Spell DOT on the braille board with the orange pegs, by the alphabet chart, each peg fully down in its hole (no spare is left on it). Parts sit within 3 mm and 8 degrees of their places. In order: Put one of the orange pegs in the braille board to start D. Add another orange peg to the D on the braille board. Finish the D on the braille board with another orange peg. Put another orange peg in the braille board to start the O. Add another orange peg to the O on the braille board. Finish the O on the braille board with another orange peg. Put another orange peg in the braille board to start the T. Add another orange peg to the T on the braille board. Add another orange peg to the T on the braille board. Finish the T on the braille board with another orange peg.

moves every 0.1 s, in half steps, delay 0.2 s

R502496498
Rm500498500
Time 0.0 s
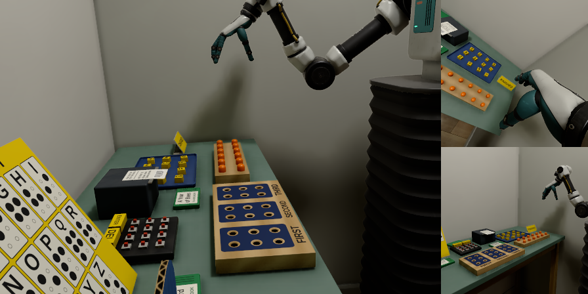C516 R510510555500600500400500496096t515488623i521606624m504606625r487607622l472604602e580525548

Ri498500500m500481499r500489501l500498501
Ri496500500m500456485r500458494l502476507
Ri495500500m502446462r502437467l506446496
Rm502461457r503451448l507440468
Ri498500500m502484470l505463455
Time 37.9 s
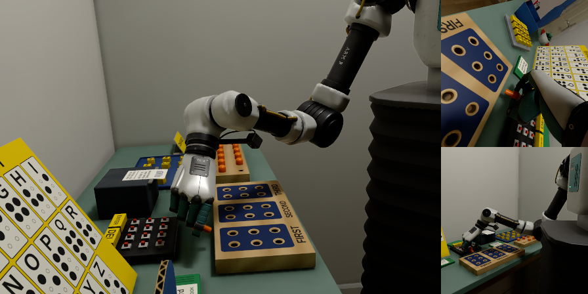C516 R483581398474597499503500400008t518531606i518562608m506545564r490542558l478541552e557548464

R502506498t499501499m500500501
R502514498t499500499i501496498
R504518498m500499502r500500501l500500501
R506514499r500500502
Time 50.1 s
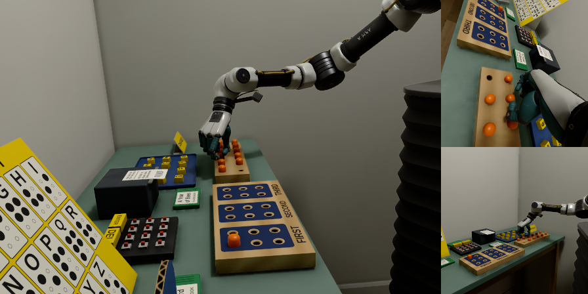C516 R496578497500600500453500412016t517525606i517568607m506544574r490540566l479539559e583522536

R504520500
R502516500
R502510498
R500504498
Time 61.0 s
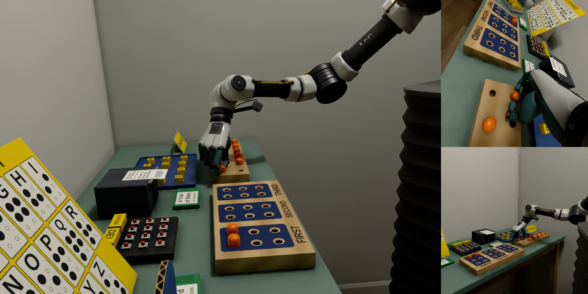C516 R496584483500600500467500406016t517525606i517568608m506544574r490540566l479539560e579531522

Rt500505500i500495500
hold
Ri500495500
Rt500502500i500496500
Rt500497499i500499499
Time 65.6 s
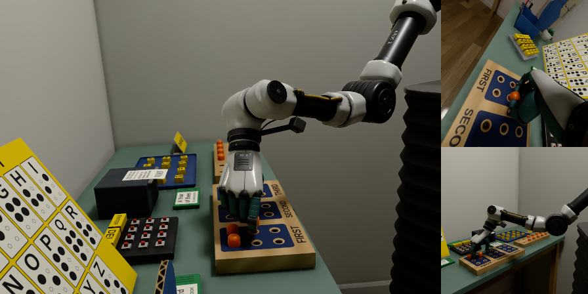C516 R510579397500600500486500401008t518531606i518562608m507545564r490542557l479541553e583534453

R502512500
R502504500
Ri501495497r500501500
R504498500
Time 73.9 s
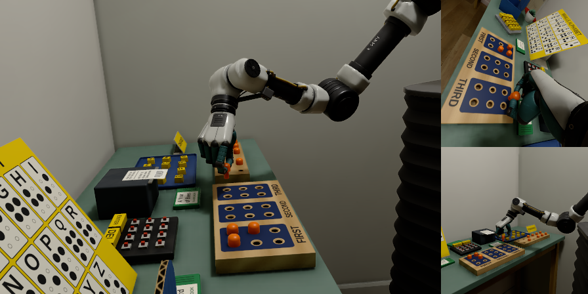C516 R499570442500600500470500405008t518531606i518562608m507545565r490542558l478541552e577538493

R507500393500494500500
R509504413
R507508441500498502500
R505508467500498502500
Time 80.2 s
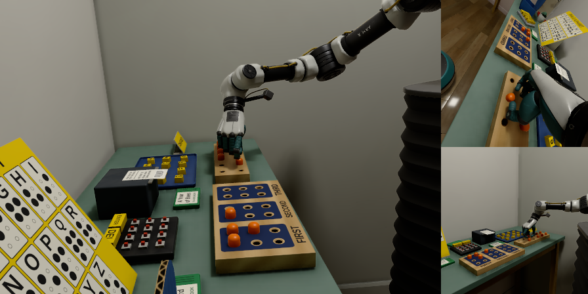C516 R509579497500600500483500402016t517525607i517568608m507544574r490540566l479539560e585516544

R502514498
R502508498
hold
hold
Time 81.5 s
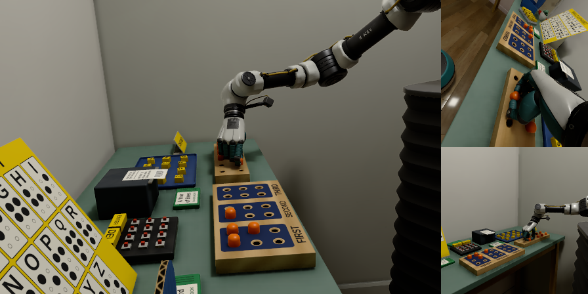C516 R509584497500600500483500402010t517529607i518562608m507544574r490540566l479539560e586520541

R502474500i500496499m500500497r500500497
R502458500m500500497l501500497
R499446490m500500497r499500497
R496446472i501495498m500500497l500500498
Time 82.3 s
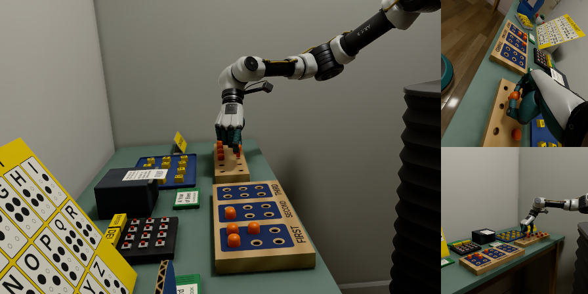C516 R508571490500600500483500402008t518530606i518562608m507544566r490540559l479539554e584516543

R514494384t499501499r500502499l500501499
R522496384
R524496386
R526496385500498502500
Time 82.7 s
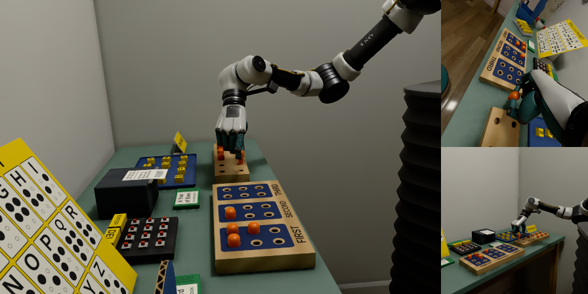C516 R509570468500600500483500401008t518530606i518562608m507544564r490542557l478541553e582531525

R525496388
R524498384
R522498384500498500500
R522498384
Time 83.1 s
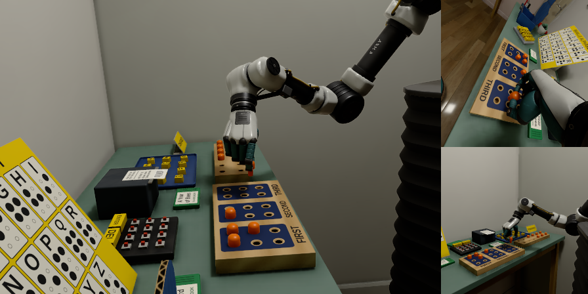C516 R514570445500600500484500401008t518530606i518562608m507544564r490542557l478541552e584542502

R521500394
R520502404
R518506426
R512508455500498502500
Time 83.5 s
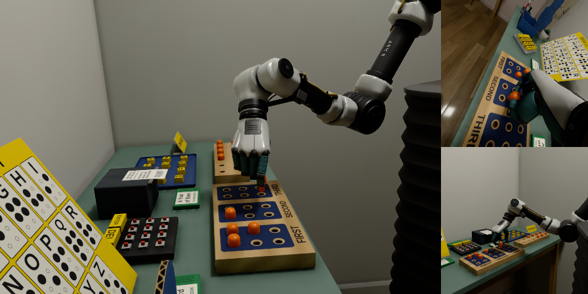C516 R517570422500600500485500401008t518530606i518562608m507544564r490543557l478541552e588545477

R508508477
R503502492
hold
hold
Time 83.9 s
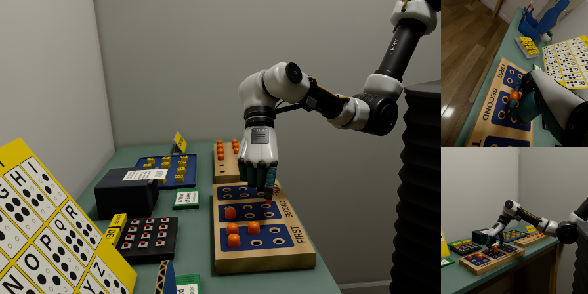C516 R519572413499600500486500401008t518530606i518562608m507544564r490543557l478541552e591544466

R502506500
R502516502
R502524502
R502522500
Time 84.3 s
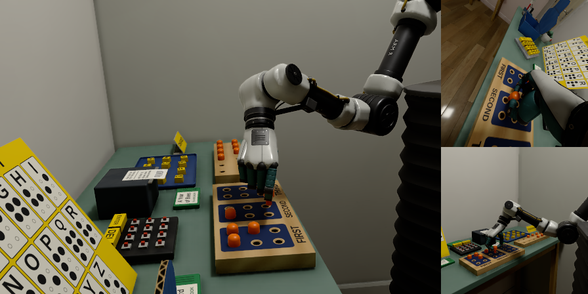C516 R519574413499600500486500401008t518530606i518562608m507544564r490543557l478541552e591544466

R502520500
R502514500
R502508500
hold
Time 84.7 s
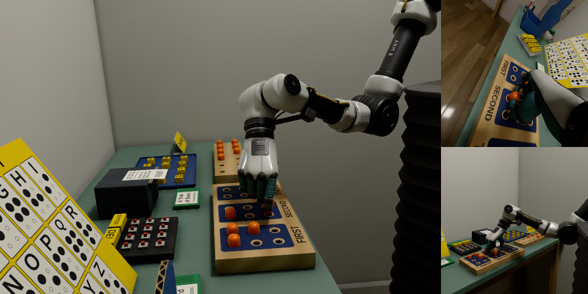C516 R519579414499600500486500401008t518530606i518562608m507544564r490543557l478541552e592545467

hold
hold
R504504500
R502512500
R502516500
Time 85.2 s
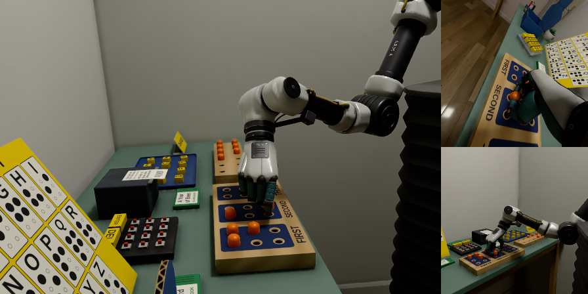C516 R519580414499600500486500401008t518530606i518562608m507544564r490543557l478541552e592545467

R502512502
R502506502
hold
R502498500
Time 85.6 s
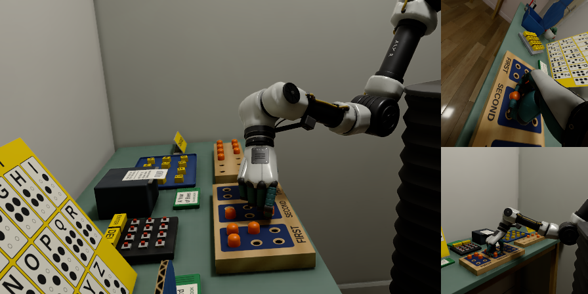C516 R519583414499600500486500401008t518530606i518562608m507544564r490543557l478541552e592546467

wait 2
R502496500i501497499
R502494500t500500501i500499500
Rt500498500i500502500
R502492500t500495501i499504500
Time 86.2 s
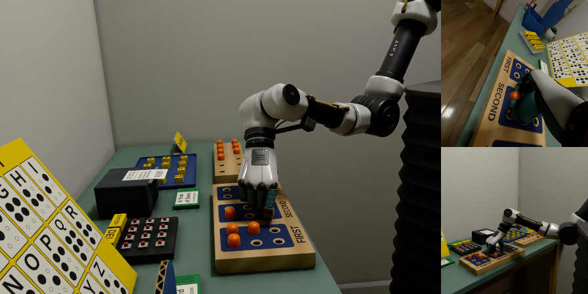C516 R519583414499600500486500401008t518530606i518562608m507544564r490543557l478541552e592546467

R502488500t499494499i499506499m500500502r500500502l500500502
R504480500t499497499m500500506r500500503l500500503
R504468500r500500504l500500503
R502456502t500501500m499500506r500498506
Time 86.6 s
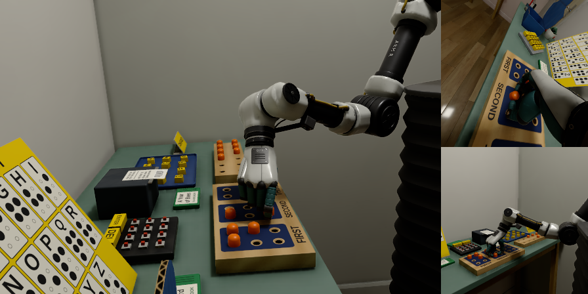C516 R519582414499600500486500401015t518526607i517566608m507544565r490542558l478541553e592545467

R494454521500502500500m499500504r500498504l501498503
R484464546i500499500m500500503r500498503l501498503
R474478578500506498500r500500502l501499503
R470488599500508498500m500500501l500500502
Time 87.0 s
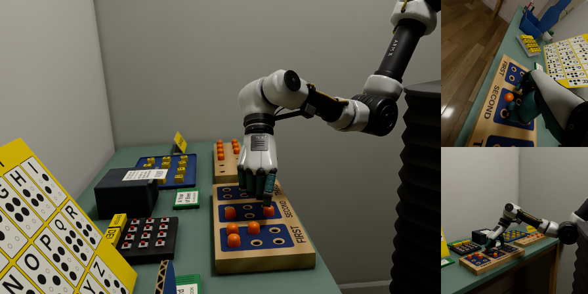C516 R518575415499600500486500401016t517525606i517569608m506544572r490541564l478540557e591545468

R467494613500510500500
R467494613500510500500
R467496613500512500500
R465496611500514500500
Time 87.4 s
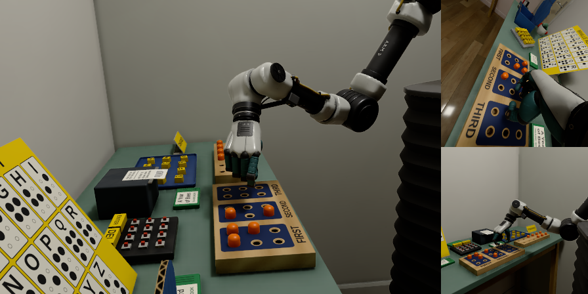C516 R512573434500600500481500402016t517525606i517568608m506544574r490541566l479539560e585544486

R463496611500514500500
R463496611500514500500
R463498611500512500500
R463498611500512502500
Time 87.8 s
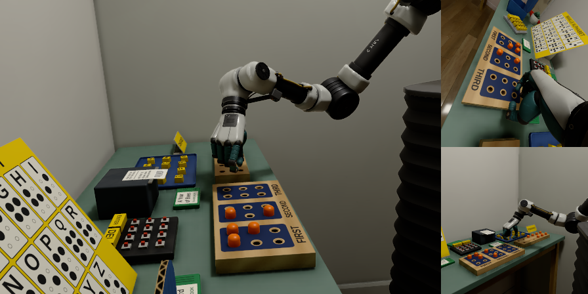C516 R505572457500600500472500404016t517525606i517568608m506544574r490541566l479539560e582539508

R467498613502514502500
R471496613502514500500
R482498614500512500500
R490500615500512500500
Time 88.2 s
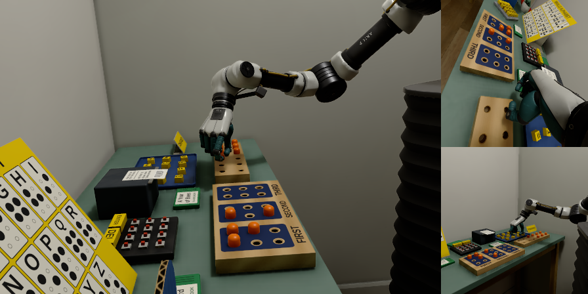C516 R497573480500600500463500407016t517525606i517568608m506544574r490541566l479539560e580529526

R503510606500510500500
R509516588500508500500
R511520557500506502500
R508520529
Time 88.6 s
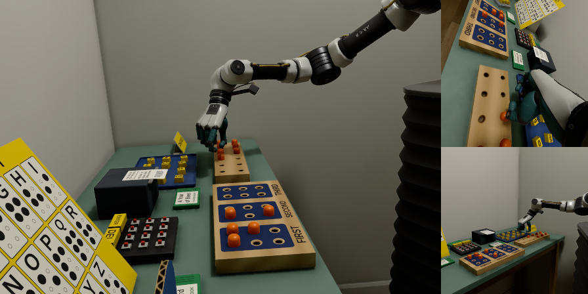C516 R494573503500600500456500410016t517525606i517568608m506544574r490541566l479539560e581517539

R507514507502502500500
R504504500
hold
R502496498500500500500
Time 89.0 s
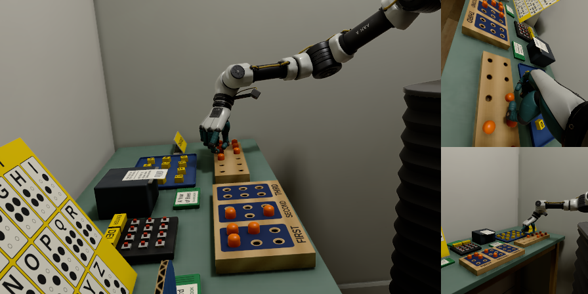C516 R495578511499600500453500412016t517525606i517568608m506544574r490541566l479539560e583515543

hold
R502502498
R502510496
R501518494
R502520496
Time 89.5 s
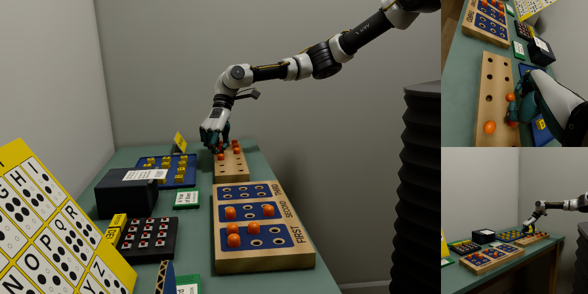C516 R495578511500600500453500412016t517525606i517568608m506544574r490541566l479539560e583515543

R502516498
R502512498
R502504498
hold
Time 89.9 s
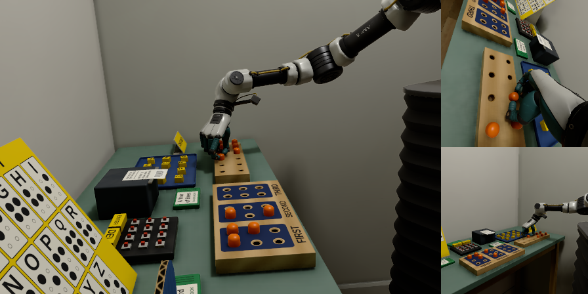C516 R495583510500600500453500412016t517525606i517568608m506544574r490541566l479539560e582518540

hold
Rt501505500i501495500
hold
Rt500504500i500495500
Rt500502500i500497500
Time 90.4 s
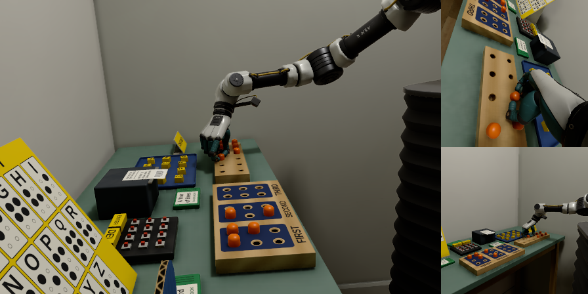C516 R495584510500600500453500412014t517526606i517567608m506544574r490541566l479539560e582519539

Rt499498499i500499499
Rt500500499i501497498m500500498r500500498l500500498
Rt500501499m500500497r500500497
R502490500t501503499i501496499m500500497l501500497
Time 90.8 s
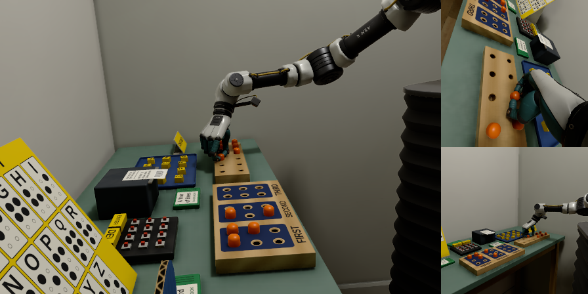C516 R495584510500600500453500412009t517529606i518563608m506544574r490541566l479539560e582519539

R502482500t500503499m500500497r500500497
R502464500t500503499m500500497r500500497l501501498
R502450496i500496499m500500497r500500497l500500498
R497444484m500500497r500500497l500500498
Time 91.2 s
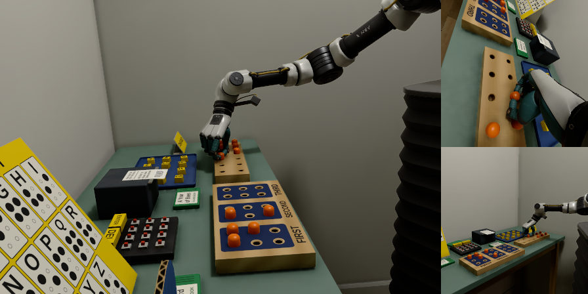C516 R495582510500600500453500412008t518530606i518562607m506544570r490541563l479539557e582518540

R491450465500498500500m500500497l500500498
R489462437500496500500
R488474411500494500500i501495498m500501498r499501498l500501499
R495486396500494500500
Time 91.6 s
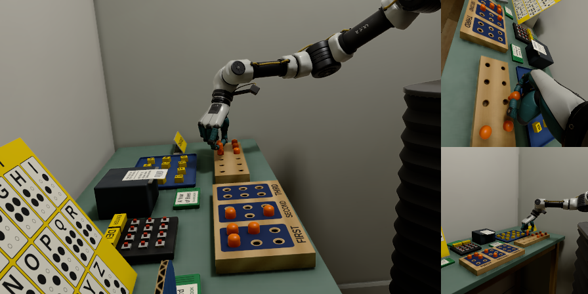C516 R494573508500600500453500412007t518531606i518562608m506544566r490540559l479540554e582514542

R505492391500492500500
R517496390500492500500
R523496394500492500500
R527496395500492500500
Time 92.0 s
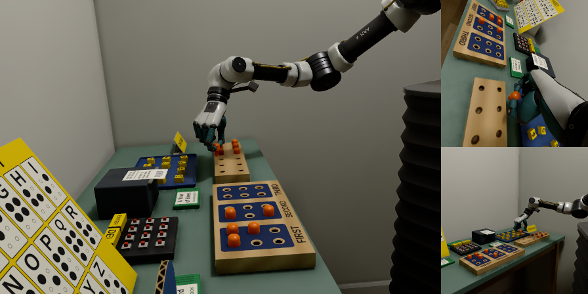C516 R493570488500600500457500410008t518531606i518562608m506545564r490541558l478541553e579524530

R529496393500490500500
R531496393500490500500
R531496393500490500500
R529496395500490500500
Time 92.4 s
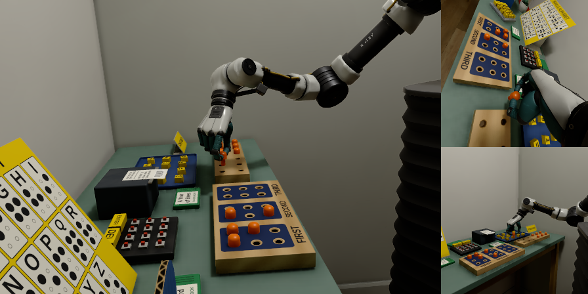C516 R498570467500600500463500407008t518531606i518562608m506545564r490541558l478541553e579534515

R527498393500490500500
R527498395500492500500
R527498395500492502500
R524502410500492502500
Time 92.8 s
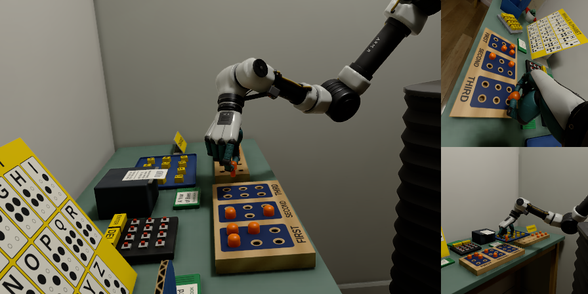C516 R503570446500600500469500405008t518531606i518562608m506545564r490541558l478541553e580541496

R524504424500494500500
R516506450500496500500
R512508471
R505506488
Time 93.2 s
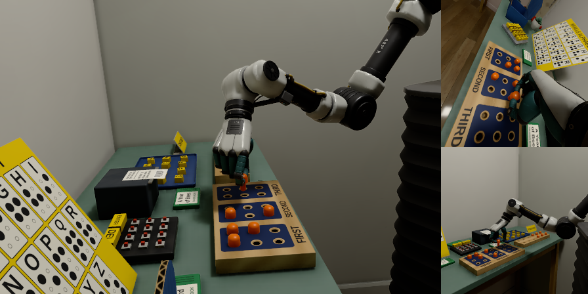C516 R508571427500600500474500403008t518531606i518562608m506545564r490541558l478541553e583542477

hold
hold
hold
R504506500
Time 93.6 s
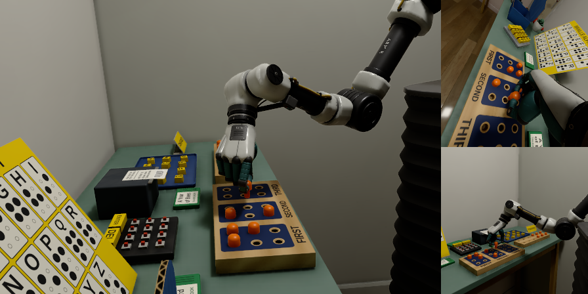C516 R509572423500600500475500403008t518531606i518562608m506545564r490541558l478541553e584543474

R504516500
R504524500
R502522500
R502520500
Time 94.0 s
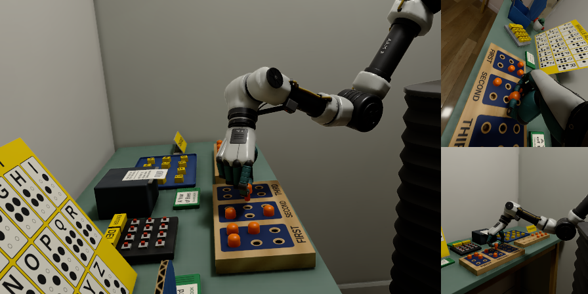C516 R509575423500600500475500403008t518531606i518562608m506545564r490541558l478541553e585543474

R502516500
R504508500
hold
hold
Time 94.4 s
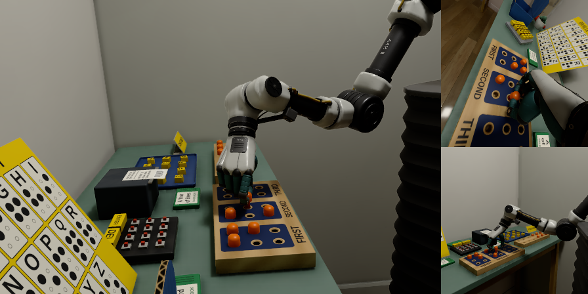C516 R509579423500600500475500403008t518531606i518562608m506545564r490541558l478541553e585543474

hold
R502504500
R502512500
R502516500
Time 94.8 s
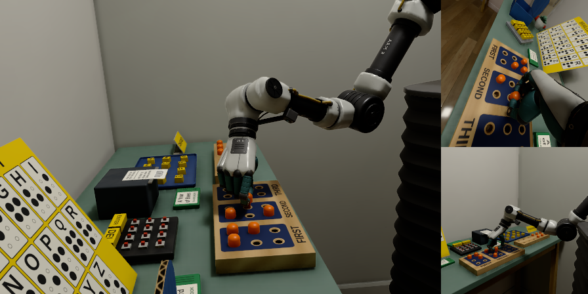C516 R509580423500600500475500403008t518531606i518562608m506545564r490541558l478541553e586544474

R502512500
R502506500
hold
hold
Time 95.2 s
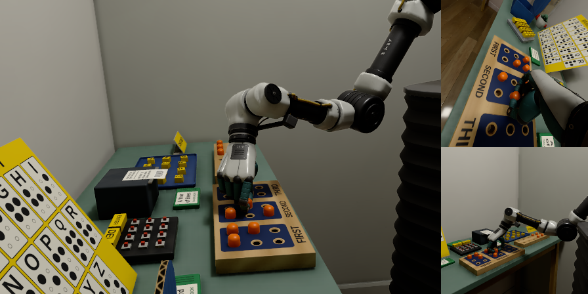C516 R509583423500600500475500403008t518531606i518562608m506545564r490541558l478541553e586544474

hold
hold
hold
R504500500
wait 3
R502498500t500501500i500497499
R502496500t500500501i500499500
Rt500498500i500502500
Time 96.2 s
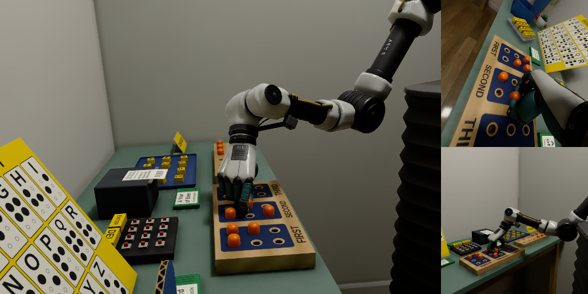C516 R509583423500600500475500403008t518531606i518562608m506545564r490541558l478541553e586544474

R502494500t500495501i500504500
R502488500t500495500i500505500
R502480498
R502466498m500499504r500499504l500500502
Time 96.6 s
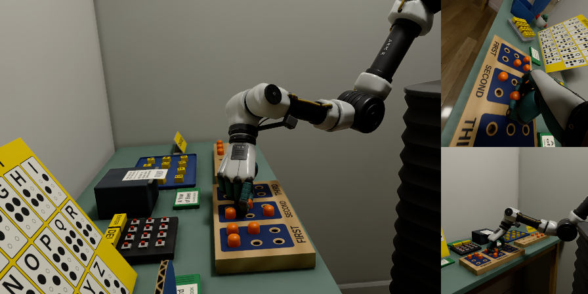C516 R509583423500600500475500403013t518527607i518566608m506545564r490541558l478541553e586544474

R502456502i499501500m500499507l500500503
R494454523t499500500m500499507l500499503
R486464547m500500505r500500502l500500503
R476476578500502500500m500500503r500500502
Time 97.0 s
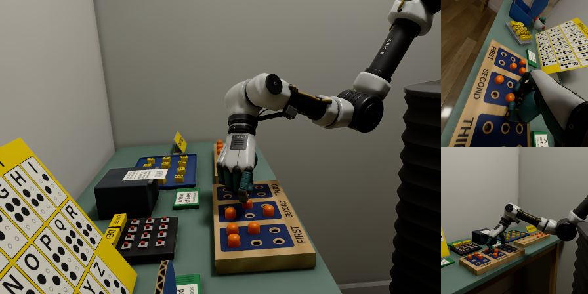C516 R509576424500600500475500403016t518525607i517569608m506543570r490540561l478540555e585543474

R474488599r500500502
R475492610500504500500r500500502l501500501
R476494614500504500500r500500502
R478496614500506500500r500500502
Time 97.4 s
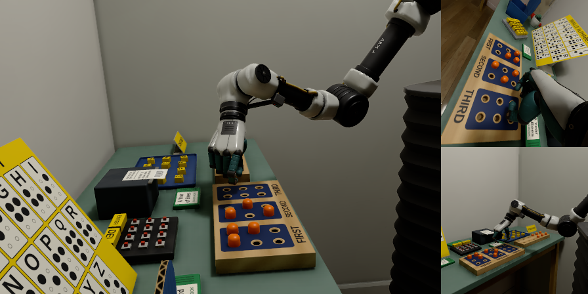C516 R504573440500600500474500403016t517525607i517569608m506543574r490540564l478540558e581542487

R476496614500506500500l500499501
R474496615500506500500
R471496613500506500500
R472498615500506500500
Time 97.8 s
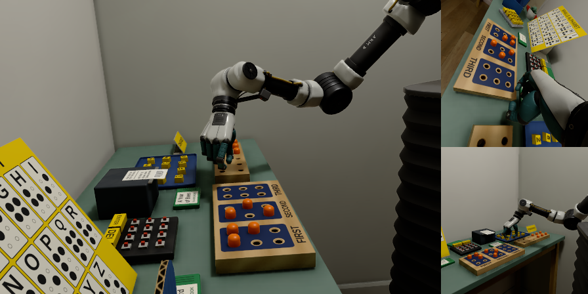C516 R498573464500600500470500404016t517525607i517569608m506543574r490540566l478540559e578536509

R472496615500506500500
R474496615500506500500
R477496612500506500500
R485496614500506500500
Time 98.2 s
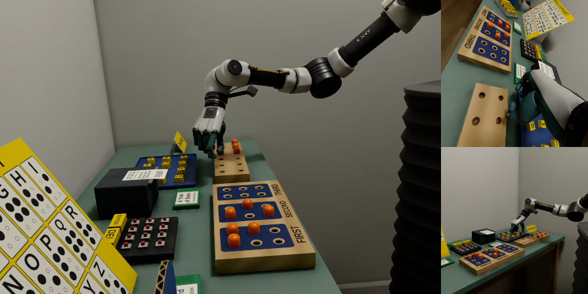C516 R492572487500600500466500406016t517525607i517569608m506543574r490540566l478539559e576527524

R496496617500506500500
R514498613500506502500
R532498612502506502500
R551500604502506500500
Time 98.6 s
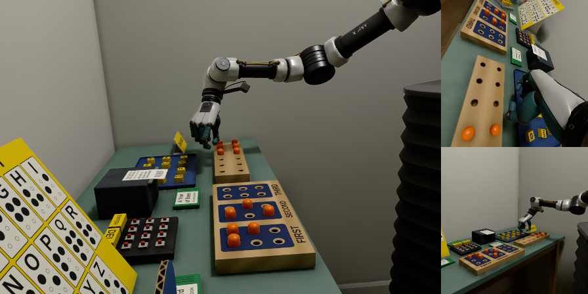C516 R489573510500600499462500407016t517525607i517569608m506543574r490540566l478539559e575517533

R564502593500506500500
R570508574
R567512557500502500500
R551516536500502498500
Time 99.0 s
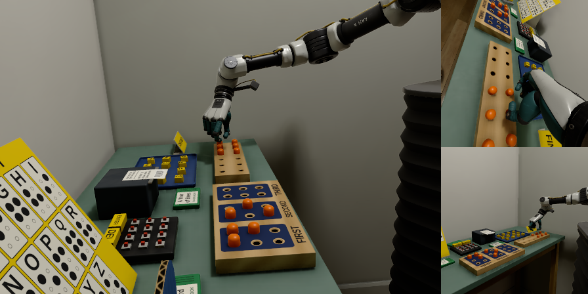C516 R499574531499600500459500409016t517525607i517569608m506543574r490540566l478539559e582504549

R534518519
R518512504
hold
hold
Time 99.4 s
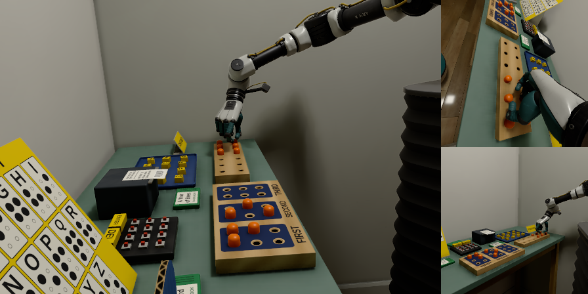C516 R507578538500600500458500409016t517525607i517569608m506543574r490540566l478539559e584490556

hold
R504496498
hold
R504504498
R504512498
R504518496
